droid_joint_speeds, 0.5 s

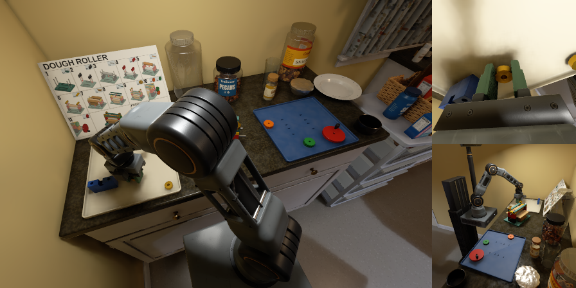R joints -42 26 102 0 51 67, 398 306 37, 0 0 -100, -42 -91 0, 25. Torso joints 520. Base. Camera 12 142 602, 59 -20 -78, -32 -95 0

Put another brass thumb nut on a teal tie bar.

[0.20, -0.26, -0.08, 0.00, 0.34, -0.79, 1.00, 0.000, 0.000, 0.000, 0.000]
